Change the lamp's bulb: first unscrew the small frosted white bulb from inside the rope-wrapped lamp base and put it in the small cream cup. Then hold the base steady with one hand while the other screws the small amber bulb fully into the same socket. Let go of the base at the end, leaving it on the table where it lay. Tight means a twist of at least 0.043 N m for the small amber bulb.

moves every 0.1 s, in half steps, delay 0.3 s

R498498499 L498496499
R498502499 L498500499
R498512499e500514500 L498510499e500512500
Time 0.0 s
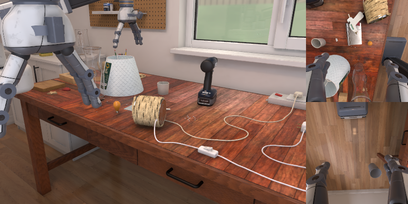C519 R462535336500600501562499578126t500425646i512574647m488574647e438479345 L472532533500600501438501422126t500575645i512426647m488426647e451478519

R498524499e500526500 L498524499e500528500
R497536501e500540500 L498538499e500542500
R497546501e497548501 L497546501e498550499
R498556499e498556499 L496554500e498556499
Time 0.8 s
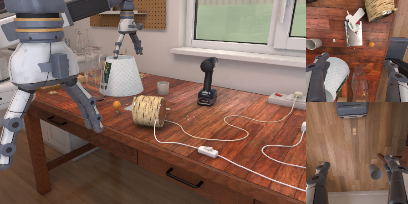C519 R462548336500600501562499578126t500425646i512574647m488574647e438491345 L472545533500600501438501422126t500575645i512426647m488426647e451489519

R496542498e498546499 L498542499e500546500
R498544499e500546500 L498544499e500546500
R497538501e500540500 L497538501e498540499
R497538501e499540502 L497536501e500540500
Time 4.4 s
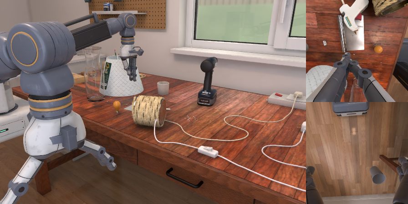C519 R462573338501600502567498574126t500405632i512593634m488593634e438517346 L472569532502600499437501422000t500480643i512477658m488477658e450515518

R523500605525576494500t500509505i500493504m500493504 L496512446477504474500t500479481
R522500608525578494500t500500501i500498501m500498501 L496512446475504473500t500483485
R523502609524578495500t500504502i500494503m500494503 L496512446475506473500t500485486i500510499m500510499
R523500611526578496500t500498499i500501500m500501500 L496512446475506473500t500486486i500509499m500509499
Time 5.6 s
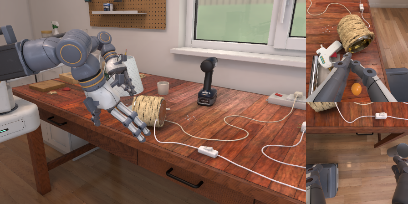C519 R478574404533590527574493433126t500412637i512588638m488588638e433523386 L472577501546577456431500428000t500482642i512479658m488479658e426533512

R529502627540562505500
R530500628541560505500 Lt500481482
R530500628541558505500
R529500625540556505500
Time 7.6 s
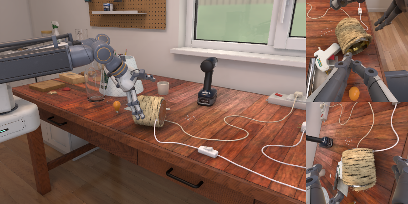C519 R495575471559574532473555421126t500412637i512588638m488588638e435533443 L472578500547575454430500428000t500483641i512480657m488480657e424535512

R499504502t500509507 Lt500483484
R500510509500498500500t500506504i500494504m500494504
R503522517t500506504i500493504m500493504 Lt500483484
R507530523i500495502m500495502
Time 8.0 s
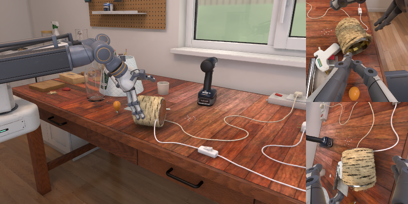C519 R495576471559574532473555421126t500414640i512585640m488585640e435533443 L472578500547575454430500428000t500484641i512480657m488480657e424535512

R507536527t500509503i500492503m500492503
R507538529500498500500t500502500i500498501m500498501 Lt500482483
R507538529t500505502i500495502m500495502 Lt500480481
R508534526501498498500t500496499i500502500m500502500 Lt500483484
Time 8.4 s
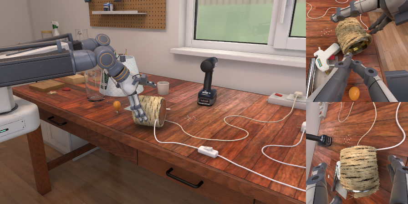C519 R496581475558574533474555421126t500420643i512579644m488579644e436537445 L472578500547575454430500428000t500484641i512480657m488480657e424535512

R505524518t500497499 Lt500483485
R502514510
R500506504
Li500505499m500505499
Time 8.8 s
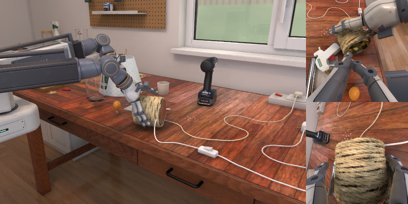C519 R498590481558574534475556421126t500422644i512577645m488578645e439545451 L472578500547575454430500428000t500484641i512480657m488480657e424535512

Rt500502501i500498501m500498501
Rt500510502i500493502 Lt500480481
Rt500507502 Lt500483484
Rt500503501i500496501 Lt500482483
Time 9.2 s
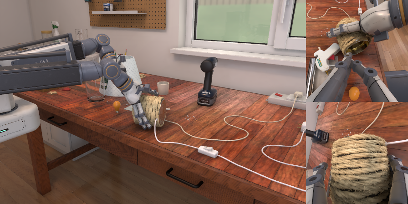C519 R498591482558574534475556421126t500421643i512578645m488579644e439546452 L472578500547575454430500428000t500484641i512480657m488480657e424535512

Rt500502500i500494500 Lt500482484
Rt500504500i500494500
Rt500504500i500497500
Rt500504500i500502500
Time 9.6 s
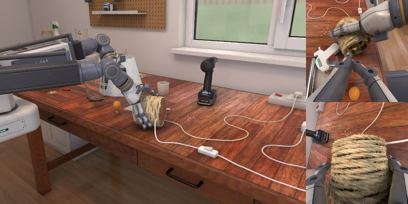C519 R498591482558574534475556421126t500428645i512572646m488578645e439546452 L472578500547575454430500428000t500484641i512480657m488480657e424535512

hold
Rt500502500
Rt500502500
Lt500483484
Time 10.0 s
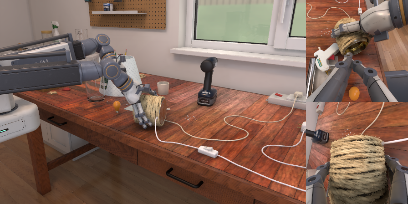C519 R498591482558574534475556421123t500433645i512569646m488577645e439546452 L472578500547575454430500428000t500484641i512480657m488480657e424535512

Lt500480481
Rt500501500 Lt500483485
Lt500482484
Rt500499500
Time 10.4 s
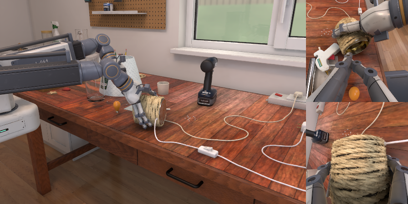C519 R498591482558574534475556421121t500436646i512570646m488577645e439546452 L472578500547575454430500428000t500483641i512480657m488480657e424535512

Rt500502502i500494502m500493503
Rt500499500i500495500m500495501
Rt500500499i500495500m500494501
Rt500495499i500501500m500496500 Lt500482484
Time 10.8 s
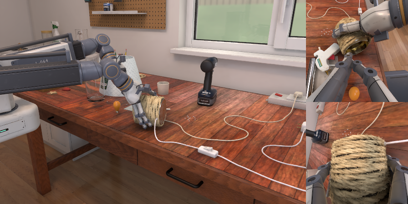C519 R498591482558574534475556421120t500436646i512570646m488576646e439546452 L472578500547575454430500428000t500483641i512480657m488480657e424535512

Rm500495500 Lt500483485
Lt500479481
Rt500501500i500499500m500501500 Lt500483485
Rt500512502i500490502m500493502 Lt500481483
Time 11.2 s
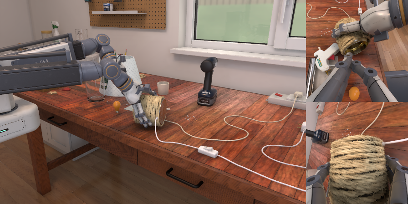C519 R498591482558574534475556421119t500433645i512568646m488569647e439546452 L472578500547575454430500428000t500483641i512480657m488480657e424535512

Rt500522503i500483503m500485503 Lt500482484
Rt500527502i500479503m500479503 Lt500481483
Rt500525502 Lt500482484
Rt500525502i500479503m500480503 Lt500481483i500505499m500505499
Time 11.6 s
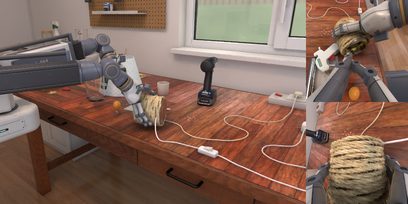C519 R498591482558574534475556421112t500436646i512565647m488566647e439546452 L472578500547575454430500428000t500483641i512480657m488480657e424535512

Lt500482484
Lt500481483
Lt500482484
Lt500481483
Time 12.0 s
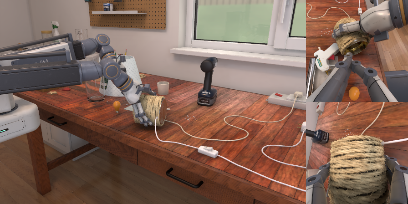C519 R498591482558574534475556421111t500437646i512565647m488565647e439546452 L472578500547575454430500428000t500483641i512480657m488480657e424535512

Lt500482484
R498496499 Lt500481483
R496496498 Lt500481484
Lt500481483
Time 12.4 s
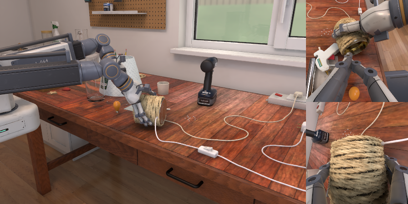C519 R498591482558574534475556421111t500437646i512565647m488565647e439546452 L472578500547575454430500428000t500483641i512480657m488480657e424535512

Lt500481484
Lt500481483
Lt500482484
R499494497
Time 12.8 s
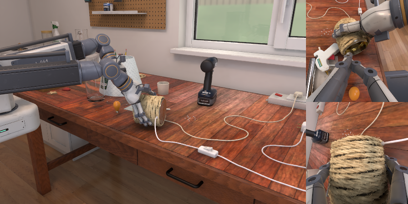C519 R498591482558574534475556421111t500437646i512565647m488565647e439546452 L472578500547575454430500428000t500483641i512480657m488480657e424535512

R501494492500502500500 Lt500481483
R504494482500506500500 Lt500482484
R508492468500512500500
R513492456500516500500 L499496497t500481483
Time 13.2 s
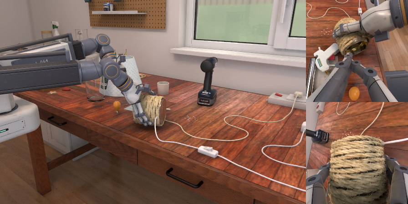C519 R498591481558574533475556421111t500437646i512565647m488565647e439546451 L472578500547575454430500428000t500483641i512480657m488480657e424535512

R516494450500520500500 L500498489497504497500t500482484
R515496447500520500500 L504500477493506492500
R515494447500520500500 L507502459486512487500t500481483
R516496446500520500500 L509502445481516485500t500482484
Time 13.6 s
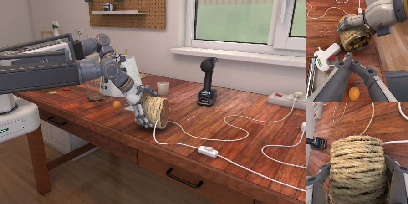C519 R501590473561574527466556424111t500437646i512565647m488565647e440545448 L472577499547574453429500429000t500483641i512480657m488480657e424536512

R516498446500520500500 L513502438477518483500t500481484
R515500447500520500500 L513504436476518480500t500481483
R516502450500520500500 L517508438476516480500t500482484
R514502454500518500500 L520512441476510480500
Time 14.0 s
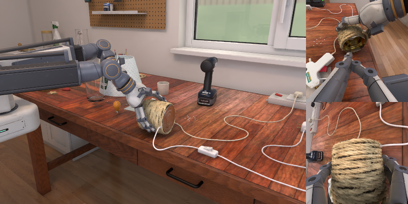C519 R504590463564574519457556429110t500437646i512563648m488564648e441545444 L474578490549565441424499436000t500483641i512480657m488480657e425540510

R510502463500514500500 L525516450478502481500t500481483
R507504475499510502500 L528520458477496483500t500482484
L529522465478492486500t500481484
L527520468482490487500t500481483
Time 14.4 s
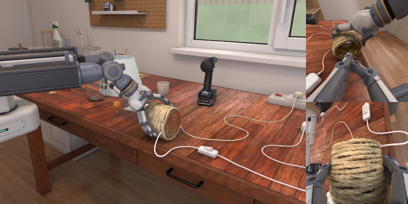C519 R508590454567574511448556435110t500436646i512563648m488564648e442545440 L479580477550546427418500443000t500483641i512480657m488480657e427550507

Rt500527501i500483502m500482502 L521516477487492490500t500482484
R499502497 L514508484492494494500
L506502492495496496500t500481483
R499502497500500500500 Lt500482484
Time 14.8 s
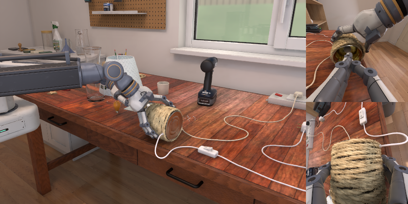C519 R508590452567574509446556437110t500436646i512562648m488563648e443545439 L486585470559529425421500439000t500483641i512480657m488480657e429563502

L498498499500500500500t500481484
Lt500481483
L498498499503500499500t500482484
L503500499509500489500t500481484
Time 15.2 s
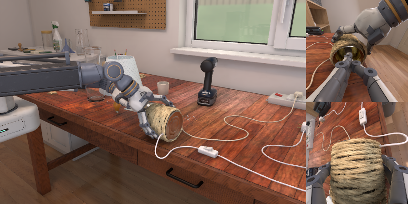C519 R508590452567574509446556437110t500436646i512563648m488563648e443545439 L487586469561526425422500437000t500483641i512480657m488480657e429565501

L508502497518500475500t500481483
L513508495529502454500t500482484
L518512495542502440500
L522514495551502431500t500481483
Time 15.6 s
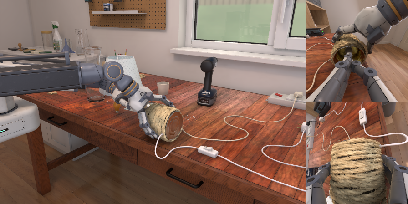C519 R508590452567574509446556437110t500436646i512563648m488563648e443545439 L488586469563526426422510438000t500483641i512480657m488480657e428565500

L520510494554502428500t500482484
L519508493558504430500t500481484i500506499m500506499
L516504489562504431500t500481483
L515500487563506432500t500482484
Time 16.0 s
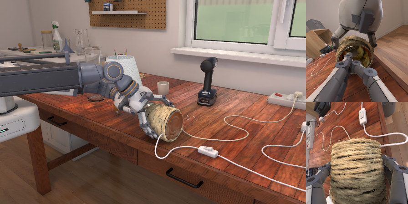C519 R508590452567574509446556437110t500436646i512563648m488563648e443545439 L492589468572519433439563452000t500483641i512480657m488480657e427571497

L512498488564506435500
L509498489564504436500t500481483
L508496488558504443500t500482484
L507496490543502458500t500481484
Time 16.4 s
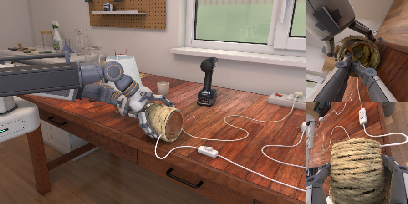C519 R508590452567574509446556437110t500436646i512562648m488563648e443545439 L495590466576513437472595487000t500483641i512480657m488480657e427573494

L505498494528502473500t500481483
L502498496515500487500t500482484
Lt500481484
Lt500481483
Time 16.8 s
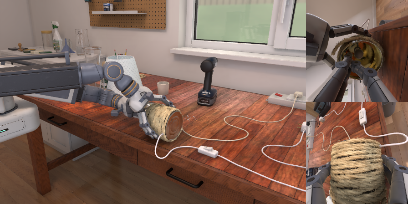C519 R508590452567574509446556437110t500436646i512563648m488563648e443545439 L497590465579509439507597523000t500483641i512480657m488480657e428575491

Lt500482484
hold
Lt500481483
L499498497t500482484
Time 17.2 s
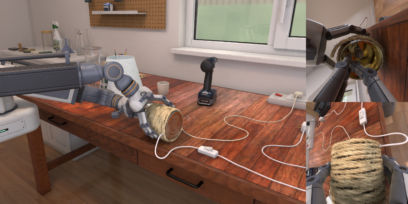C519 R508590452567574509446556437110t500436646i512563648m488563648e443545439 L498590464579509439510596527000t500483641i512480657m488480657e428576491

L503498493500502500500t500481484
L510500487t500481483
L520502480t500482484
L521502477
